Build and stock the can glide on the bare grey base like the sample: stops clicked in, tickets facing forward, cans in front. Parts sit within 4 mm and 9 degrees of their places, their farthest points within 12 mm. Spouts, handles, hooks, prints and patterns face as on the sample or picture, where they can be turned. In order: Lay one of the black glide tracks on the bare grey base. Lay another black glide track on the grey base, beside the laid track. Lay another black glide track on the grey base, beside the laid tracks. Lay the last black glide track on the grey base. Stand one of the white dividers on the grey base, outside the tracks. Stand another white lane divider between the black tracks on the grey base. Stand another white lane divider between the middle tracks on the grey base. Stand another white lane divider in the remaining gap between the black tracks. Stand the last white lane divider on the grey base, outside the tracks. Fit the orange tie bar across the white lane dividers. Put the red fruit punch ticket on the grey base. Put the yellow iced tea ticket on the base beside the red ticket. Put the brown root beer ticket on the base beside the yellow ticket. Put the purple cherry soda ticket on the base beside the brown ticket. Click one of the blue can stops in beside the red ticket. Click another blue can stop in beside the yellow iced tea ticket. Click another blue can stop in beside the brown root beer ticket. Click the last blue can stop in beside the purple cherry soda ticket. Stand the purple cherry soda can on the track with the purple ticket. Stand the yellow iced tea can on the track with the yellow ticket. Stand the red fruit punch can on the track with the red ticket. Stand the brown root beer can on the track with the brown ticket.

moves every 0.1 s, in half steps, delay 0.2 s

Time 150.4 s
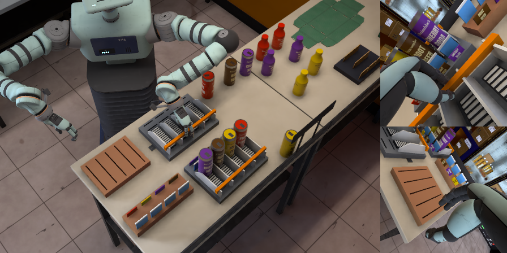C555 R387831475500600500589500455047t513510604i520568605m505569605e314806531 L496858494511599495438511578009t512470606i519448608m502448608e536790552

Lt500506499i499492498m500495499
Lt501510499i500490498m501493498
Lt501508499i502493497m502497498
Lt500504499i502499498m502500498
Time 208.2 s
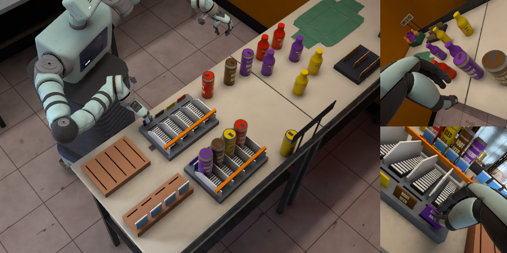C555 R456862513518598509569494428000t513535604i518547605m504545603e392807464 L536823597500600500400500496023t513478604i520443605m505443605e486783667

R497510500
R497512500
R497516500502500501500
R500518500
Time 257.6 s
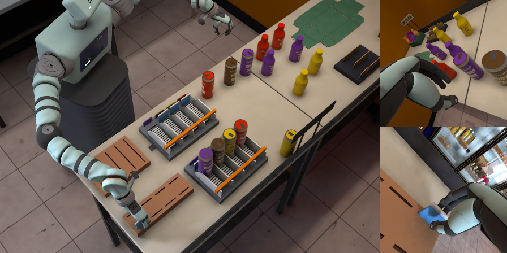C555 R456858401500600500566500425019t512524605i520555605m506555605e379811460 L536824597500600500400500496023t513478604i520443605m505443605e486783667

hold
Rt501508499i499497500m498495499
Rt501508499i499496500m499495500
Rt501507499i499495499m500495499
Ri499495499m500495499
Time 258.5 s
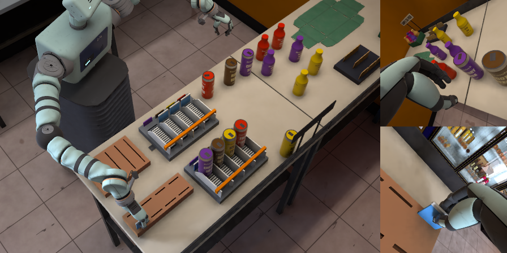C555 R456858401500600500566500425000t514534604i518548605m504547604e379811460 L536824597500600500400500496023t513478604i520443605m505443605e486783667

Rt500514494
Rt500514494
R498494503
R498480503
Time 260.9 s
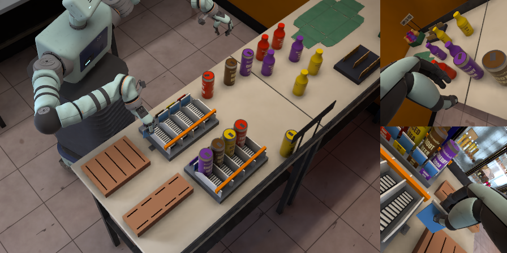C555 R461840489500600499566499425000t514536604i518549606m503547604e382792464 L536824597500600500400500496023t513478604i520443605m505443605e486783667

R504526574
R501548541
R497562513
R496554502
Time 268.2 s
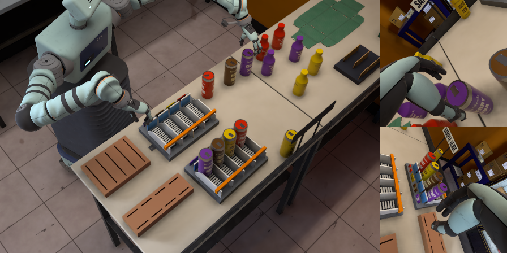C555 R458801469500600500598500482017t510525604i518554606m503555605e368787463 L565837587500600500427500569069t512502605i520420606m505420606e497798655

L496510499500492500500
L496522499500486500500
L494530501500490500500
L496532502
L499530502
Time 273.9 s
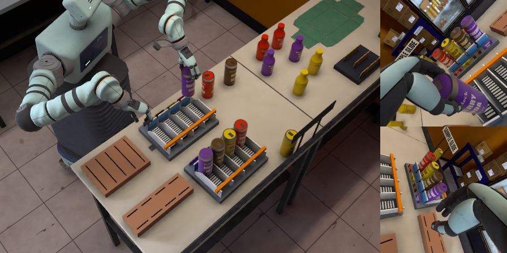C555 R458801469500600500598500482017t510525604i518554606m503555605e368787463 L497812527500600500430500572043t513490605i520434606m505434605e489773621

L419504435500504500500
L419508435497504500500
L424512439497504500500
L440528454498504499500t500480497i500509499
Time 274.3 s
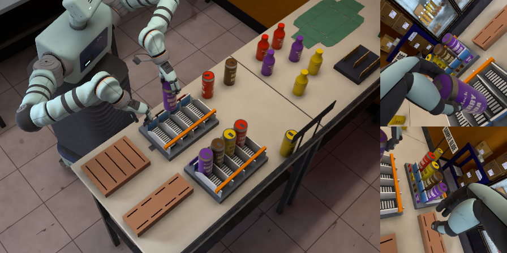C555 R458801469500600500598500482017t510525604i518554606m503555605e368787463 L481814513500600501432499574043t513490605i520434606m505434605e482771604

L459542468498504499500
L480540487
L494530501
L501514506
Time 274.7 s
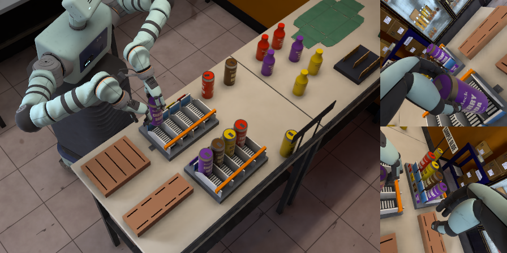C555 R458801469500600500598500482017t510525604i518554606m503555605e368787463 L467822501500600500435500576043t512490605i521434606m506434605e475774592

hold
hold
hold
hold
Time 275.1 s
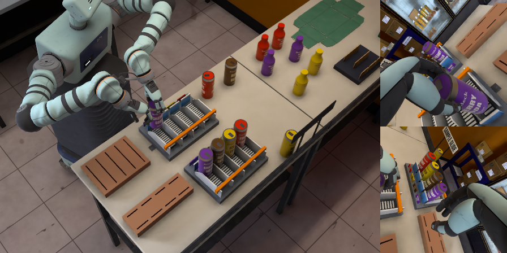C555 R458801469500600500598500482017t510525604i518554606m503555605e368787463 L467826501500600500435500576043t512490605i521434606m506434605e476776591

hold
L501494506
hold
L501492506e498498499
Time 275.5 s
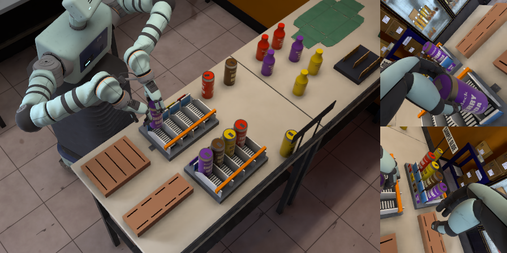C555 R458801469500600500598500482017t510525604i518554606m503555605e368787463 L467826501500600500435500576043t512490605i521434606m506434605e476776591

Le498498499
Lt502480497m499512497
L498496503
L498502503500498500500
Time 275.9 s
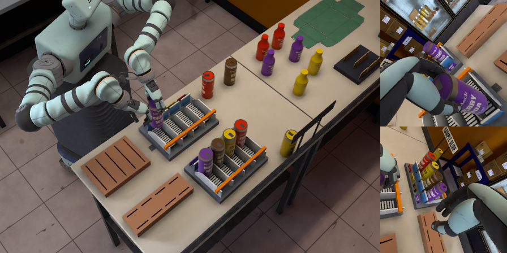C555 R458801469500600500598500482017t510525604i518554606m503555605e368786463 L467826502500600500435500576043t512490605i521434606m506434605e476775591

L498512503501492498500
L498524503502490497500
L498534503
L498536503
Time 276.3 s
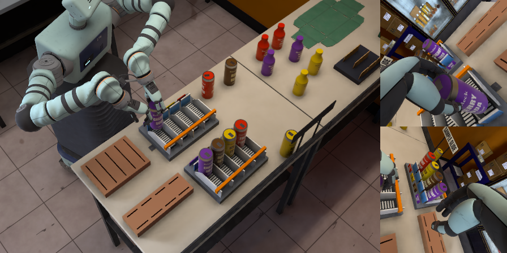C555 R458801469500600500598500482017t510525604i518554606m503555605e368786463 L467829502501600501432500573043t513490605i521434606m505434605e475775590

L500530503
L499520504
L499510504
L498504503
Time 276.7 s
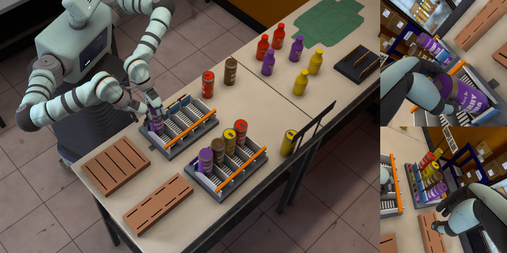C555 R458801469500600500598500482017t510525604i518554606m503555605e368786463 L467837501502600501431500572043t513490605i521434606m505434605e476778588

hold
hold
hold
L499496504t500489499i499505499m500506498
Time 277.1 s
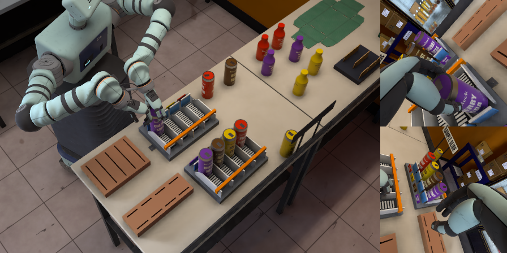C555 R458801469500600500598500482017t510525604i518554606m503555605e368786463 L467839501502600501431500572043t513490605i521434606m505434605e476780588

Lt500499500i500501500m500501500
Lt500501500i500499500m500499500
Lt500501500i500498500m500498500
Lt500501500i500498500m500498500
Lt500502500i500497500m500498500
Lt500507500i500492500m500493500
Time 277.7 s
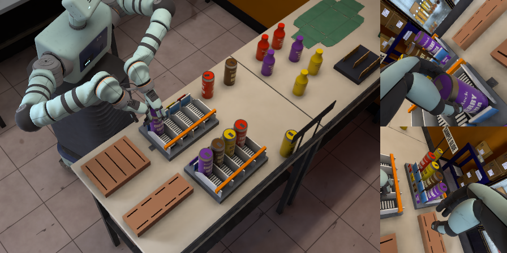C555 R458801469500600500598500482017t510525604i518554606m503555605e368786463 L467839501502600501431500572047t513492605i521433606m505432606e476780588

Li500491500m500492500
Lt500504500
Li499497500
hold
hold
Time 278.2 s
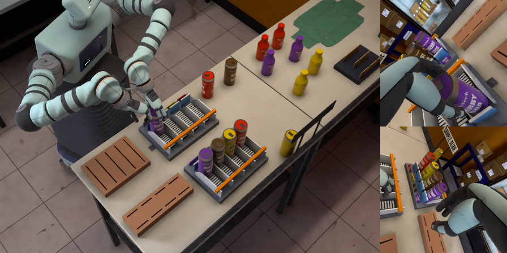C555 R458801469500600500598500482017t510525604i518554606m503555605e368786463 L467839502502600501431500572062t513499605i521423606m505424606e476780588

R498496503 L500486503
R497496500 L500470503
R497496500 L499448504
L498430503499498502500
L498420503
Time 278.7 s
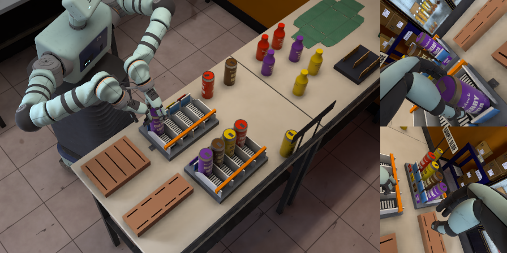C555 R458801469500600500598500482017t510525604i518554606m503555605e368787463 L467836501502600501431500572063t513499605i520422606m505423606e476778588

L499424504499500502500
L500442503
L500462503
L500482503
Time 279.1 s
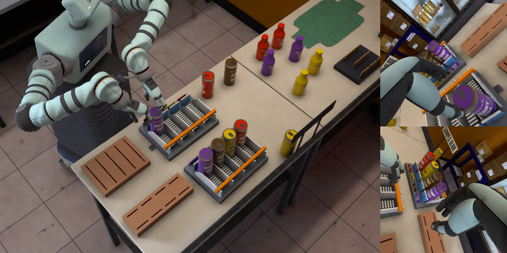C555 R458801468500600500598500482017t510525604i518554606m503555605e368787463 L467821502500600500431500572063t513499605i520422606m505423606e473772590

hold
hold
hold
L499496504
R499496504
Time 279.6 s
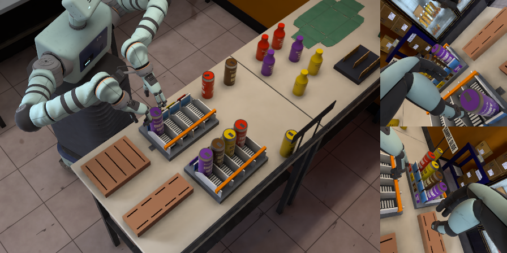C555 R458801468500600500598500482017t510525604i518554606m503555605e368787463 L467816501500600500431500572063t513499605i520422606m505423606e473771591

R498494506
hold
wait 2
B500502498
B501507491
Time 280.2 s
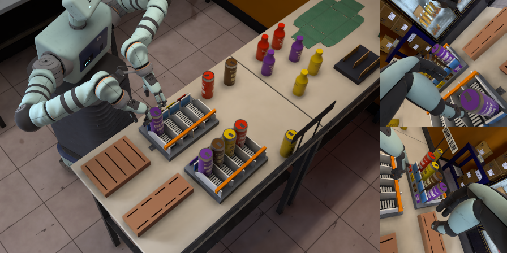C555 R458801469500600500598500482017t510525604i518554606m503555605e368786463 L467816501500600500431500572063t513499605i520422606m505423606e473771591

R501496506 B503515481
L502496507499500502500 B504523470
B505530461
B507537453
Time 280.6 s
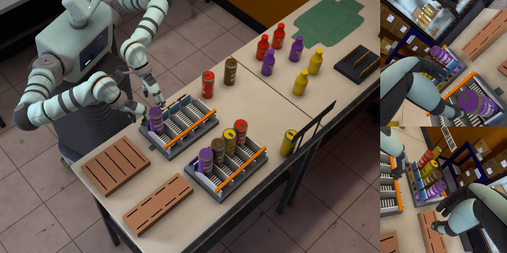C555 R456801468500600501598500479017t510525604i518554606m503555605e367786466 L466816501501600501433500574063t513499605i520422606m505423606e475771591

B509543444
B510548437
B511553432
B511556428
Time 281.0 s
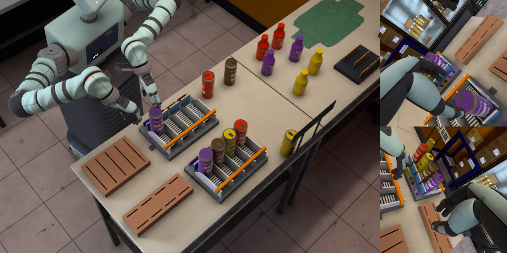C555 R450801470500600500594500467017t510525604i518554606m503555605e359786480 L464816501500600500442500582063t513499605i520422606m505423606e484771588

B512558425
B513560422
L500498503 B513560422
B513559423
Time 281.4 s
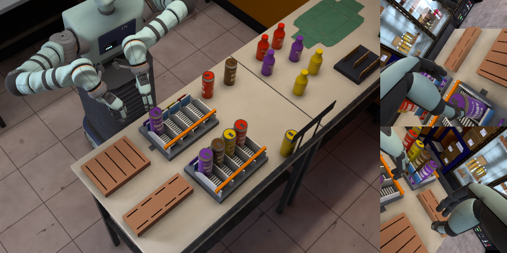C555 R437801475500600500584500445017t510525604i518554606m503555605e352786504 L458816501500600500464500593063t513499605i520422606m505423606e498771582

B513558425
B512555428
B511551433
B510547439
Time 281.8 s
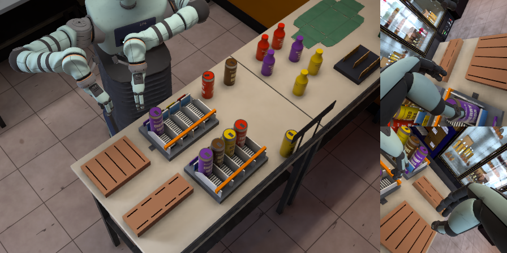C555 R427801481500600500570500429017t510525604i518554606m503555605e350787531 L453816503500600500484500599063t513499605i520422606m505423606e510771571

B508542446
B506535454
B505528464
B504521473
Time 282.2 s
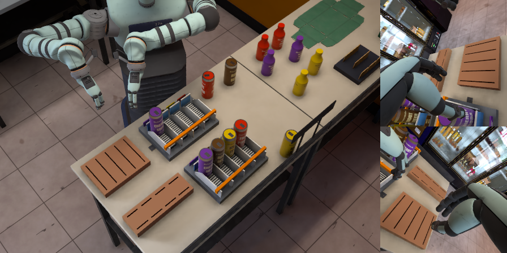C555 R419801489500600500553500415017t510525604i518554606m503555605e353786552 L449816505500600500506500600063t513499605i520422606m505423606e518771561

B502514482
hold
hold
hold
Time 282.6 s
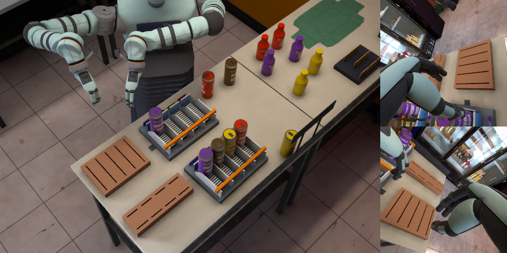C555 R416801493500600500545500411017t510525604i518554606m503555605e356786561 L447816506500600500515500599063t513499605i520422606m505423606e521771556

hold
hold
hold
hold
